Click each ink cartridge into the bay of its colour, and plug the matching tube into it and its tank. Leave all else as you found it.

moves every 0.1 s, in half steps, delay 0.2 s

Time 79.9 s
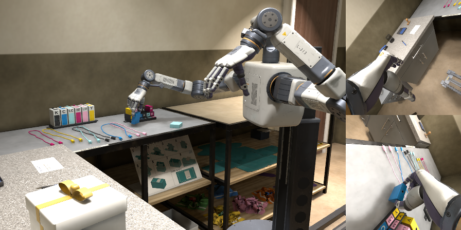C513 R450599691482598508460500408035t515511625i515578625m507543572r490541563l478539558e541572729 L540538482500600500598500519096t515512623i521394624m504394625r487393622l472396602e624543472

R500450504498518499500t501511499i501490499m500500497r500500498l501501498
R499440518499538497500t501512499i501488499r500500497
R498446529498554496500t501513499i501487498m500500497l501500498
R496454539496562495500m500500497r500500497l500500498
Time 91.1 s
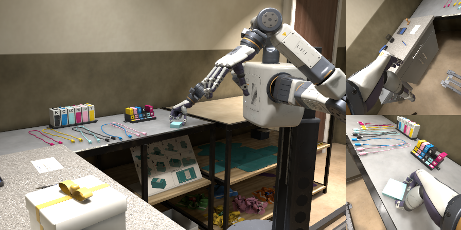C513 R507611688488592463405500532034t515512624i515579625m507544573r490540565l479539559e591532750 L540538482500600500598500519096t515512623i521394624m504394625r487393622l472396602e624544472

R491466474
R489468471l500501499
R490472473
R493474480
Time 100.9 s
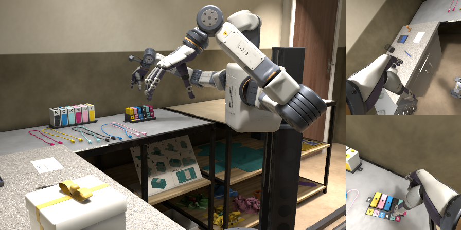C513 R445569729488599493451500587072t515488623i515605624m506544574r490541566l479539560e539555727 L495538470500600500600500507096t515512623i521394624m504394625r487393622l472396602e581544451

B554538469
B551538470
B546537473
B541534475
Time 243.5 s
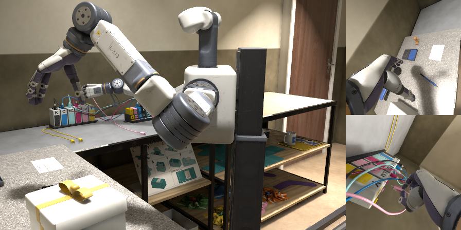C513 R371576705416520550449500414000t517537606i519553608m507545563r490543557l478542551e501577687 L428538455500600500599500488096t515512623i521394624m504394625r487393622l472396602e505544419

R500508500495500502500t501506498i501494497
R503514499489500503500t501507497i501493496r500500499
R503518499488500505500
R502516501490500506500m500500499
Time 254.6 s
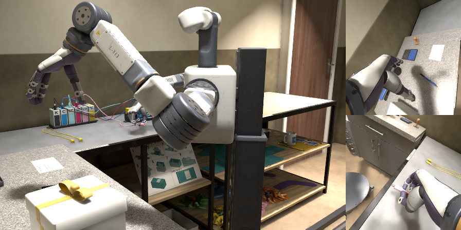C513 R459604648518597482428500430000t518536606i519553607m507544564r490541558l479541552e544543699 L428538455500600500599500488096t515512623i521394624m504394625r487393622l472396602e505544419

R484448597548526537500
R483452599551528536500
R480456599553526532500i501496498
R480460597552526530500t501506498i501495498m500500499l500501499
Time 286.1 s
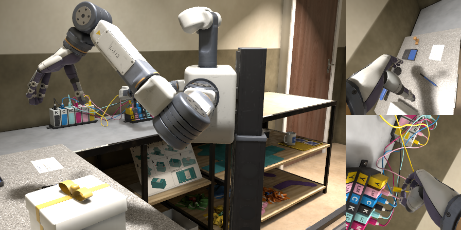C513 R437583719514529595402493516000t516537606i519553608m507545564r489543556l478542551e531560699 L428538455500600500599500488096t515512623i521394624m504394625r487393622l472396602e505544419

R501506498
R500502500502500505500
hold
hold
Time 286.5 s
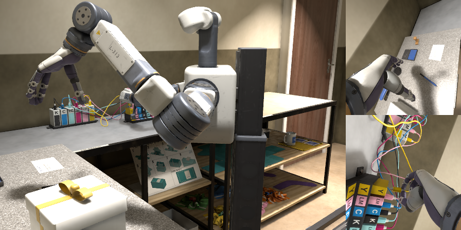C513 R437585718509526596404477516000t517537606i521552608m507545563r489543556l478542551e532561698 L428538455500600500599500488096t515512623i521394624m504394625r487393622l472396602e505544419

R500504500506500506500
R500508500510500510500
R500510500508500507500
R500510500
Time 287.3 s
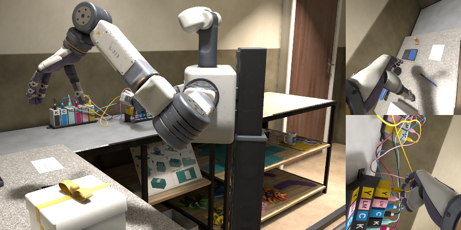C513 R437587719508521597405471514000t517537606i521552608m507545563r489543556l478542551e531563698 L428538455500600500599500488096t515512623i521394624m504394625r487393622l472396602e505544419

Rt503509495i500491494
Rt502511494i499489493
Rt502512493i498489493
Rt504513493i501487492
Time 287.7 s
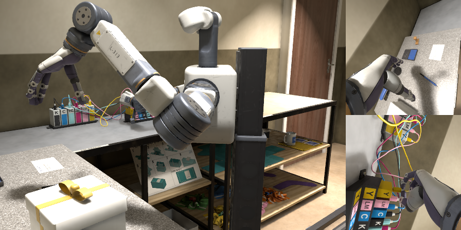C513 R437588718508521597406470514000t516537606i522552608m507545563r489543556l478542551e531564698 L428538454500600500599500488096t515512623i521394624m504394625r487393622l472396602e505544419

R501512503t504515491i502485490
R502520501t505517490i503484489
R503530502
R504540500e496502500
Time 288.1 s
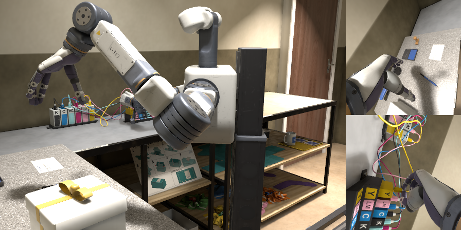C513 R437588719508521597406470514000t514538606i519552607m507545563r489543556l478542551e531564698 L428538454500600500599500488096t515512623i521394624m504394625r487393622l472396602e505544419

R504546500t506517489e494504499
R502542501i504482488e498508499
hold
hold
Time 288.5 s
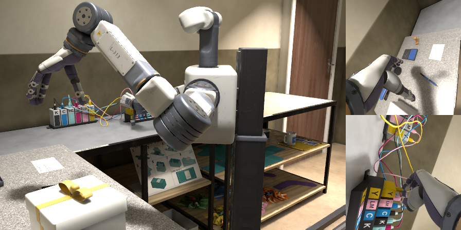C513 R438590718508520598406469514000t514540606i519554608m507545563r489543556l478542551e530564698 L429538454500600500599500488096t515512623i521394624m504394625r487393622l472396602e505544419

hold
R501526503t506513491i504483490
R500512500t505512492i503484491
R500502500t505511493i503485492
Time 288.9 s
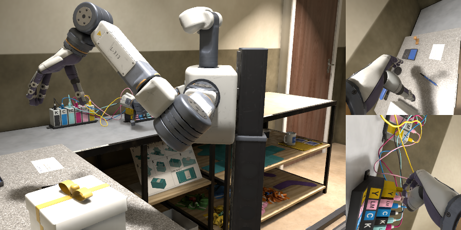C513 R438590718508521597406469514000t514540606i519554608m507545563r489543556l478542551e531564698 L429538454500600500599500488096t515512623i521394624m504394625r487393622l472396602e505544419

R501494498t505510493i503486492
R503492499t505510494i503487493
Ri502488493
hold
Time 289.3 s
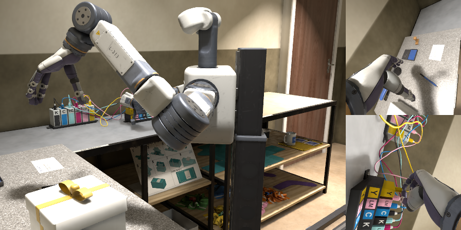C513 R438589718508522597405471515000t515538607i519553608m507545563r489543556l478542551e531563698 L428538455500600500599500488096t515512623i521394624m504394625r487393622l472396602e505544419

R501496498
Rt503510494i501489494
R501498498t503507495i501494495m500499503r500499502l501499501
R501500498t502499498i499503498m499499506r501496504l501499503
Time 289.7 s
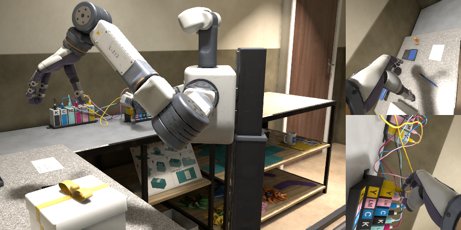C513 R438589718508521597405471514000t516538607i520552608m507545563r489543556l478542551e531563698 L428538455500600500599500488096t515512623i521394624m504394625r487393622l472396602e505544419

Rt502494500i498509499m499497509r501498508l501498504
Rt501493501i497510500m500499508l501498507
R499500490t501494501i498509501m500500506r500500505
R497502480t500498500i499504501
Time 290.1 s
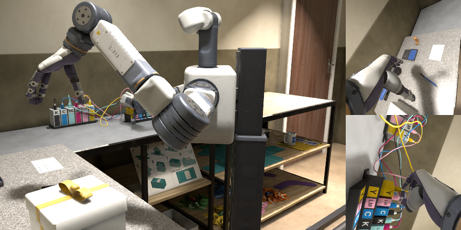C513 R438589718508521597405471514003t517533607i519559607m506542571r490540563l479540556e531563698 L428538455500600500599500488096t515512623i521394624m504394625r487393622l472396602e505544419

R496500466i500501500r500500502
R496500447i500499500
R493496420
R492488401497500501500
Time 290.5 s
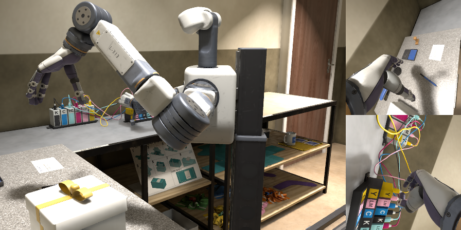C513 R437589711508521597405471514007t518531607i518563608m506543574r490540566l479539559e528566697 L428538455500600500599500488096t515512623i521394624m504394625r487393622l472396602e505544419

R503460405487496502500
R513438420477494503500
R512452454482496504500
hold
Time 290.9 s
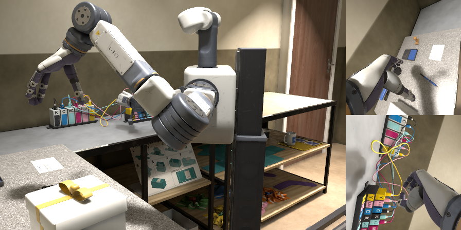C513 R438582691505530595405471514007t518531607i518563608m506543574r490540566l479539559e521572695 L428538455500600500599500488096t515512623i521394624m504394625r487393622l472396602e505544419

R500500500498500499500
hold
hold
hold
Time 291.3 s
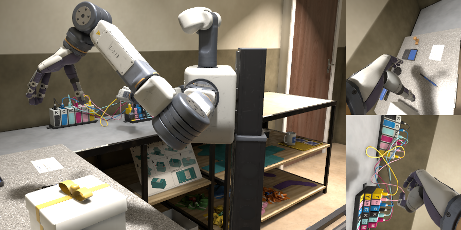C513 R438580689504534594405471514007t518531607i518563608m506543574r490540566l479539559e521571695 L428538455500600500599500488096t515512623i521394624m504394625r487393622l472396602e505544419

hold
R514466487480494503500t499488501i498512500
R528434470462488506500t497481508i497520508e523448516
R530432467464488507500t497481508
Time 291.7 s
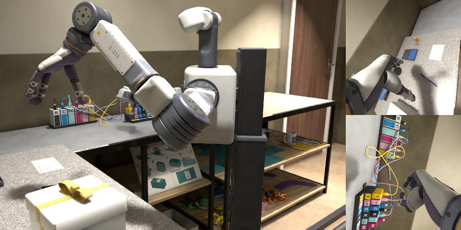C513 R439577688503538592405472515010t517529607i518565608m506543574r490540566l479539559e522570696 L428538455500600500599500488096t515512623i521394624m504394625r487393622l472396602e505544419

R522456478475492504500t497488506i499512507
R509480489486496501500t498494503i500504502
R501496498
Rt500499501
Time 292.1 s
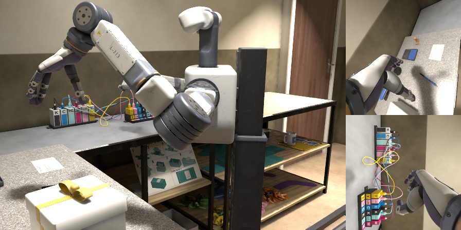C513 R444568682495556583405471514038t514510615i515584617m506543574r490540566l479539559e525562698 L428538455500600500599500488096t515512623i521394624m504394625r487393622l472396602e505544419

Rt502500500
hold
R500500500
hold
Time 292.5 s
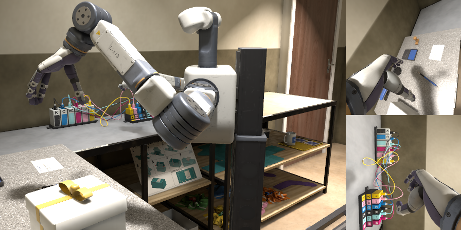C513 R444567682495556583405471514039t515509616i515584617m506543574r490540566l479539559e525562698 L428538455500600500599500488096t515512623i521394624m504394625r487393622l472396602e505544419

hold
hold
hold
hold
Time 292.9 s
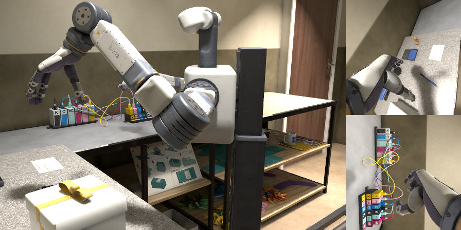C513 R444567682495556583405471514039t515509616i515584617m506543574r490540566l479539559e525562698 L428538455500600500599500488096t515512623i521394624m504394625r487393622l472396602e505544419

hold
hold
hold
hold
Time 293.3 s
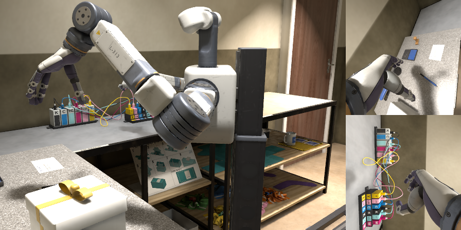C513 R444567683495556583405471514039t515509616i515584617m506543574r490540566l479539559e525562698 L428538455500600500599500488096t515512623i521394624m504394625r487393622l472396602e505544419

done
